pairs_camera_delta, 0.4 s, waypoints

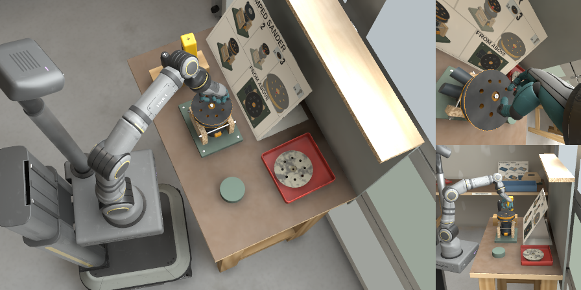R -16 -126 1503, -16 47 87, 99 7 15, 9, tips 15 24 91, 14 55 92, 5 36 62. Base. Camera 1586, 1 -32 -95

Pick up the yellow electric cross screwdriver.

position x=+0 y=+0 z=-2 grip=+14 thumb thumb_x=+0 thumb_y=-12 thumb_z=+11 index index_x=-1 index_y=+13 index_z=+12 middle middle_x=-1 middle_y=+1 middle_z=+17
